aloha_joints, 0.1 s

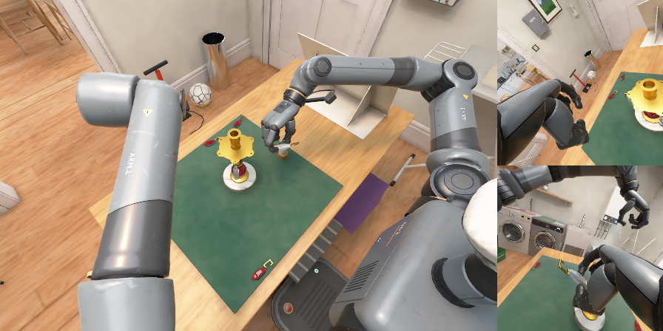R joints 79 83 -62 112 152 -59 -36, 472 -89 215, -28 37 -89, 24 92 31, 5, tips 16 30 107, 25 59 110, 6 44 66, -13 42 59. L joints 132 66 -109 90 122 -56 14, 642 130 348, 1 -1 -100, -87 50 -2, 10, tips 17 -28 108, 26 -65 109, 6 -44 75, -13 -40 66. Torso joints 584. Camera 240 243 762, 39 -37 -84, -72 -70 -3
[2.304, 1.150, -1.897, 1.569, 2.121, -0.969, 0.251, 0.11, 0.017, -0.028, 0.108, 0.026, -0.065, 0.109, 0.006, -0.044, 0.075, -0.013, -0.040, 0.066, 1.371, 1.447, -1.077, 1.948, 2.646, -1.028, -0.621, 0.05, 0.016, 0.030, 0.107, 0.025, 0.059, 0.110, 0.006, 0.044, 0.066, -0.013, 0.042, 0.059, 0.584]

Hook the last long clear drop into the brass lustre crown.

[2.301, 1.149, -1.897, 1.565, 2.122, -0.970, 0.249, 0.11, 0.017, -0.028, 0.108, 0.026, -0.065, 0.109, 0.006, -0.044, 0.074, -0.013, -0.040, 0.066, 1.375, 1.395, -1.117, 1.714, 2.662, -1.153, -0.439, 0.00, 0.018, 0.033, 0.106, 0.025, 0.055, 0.108, 0.006, 0.044, 0.067, -0.013, 0.041, 0.060, 0.583]
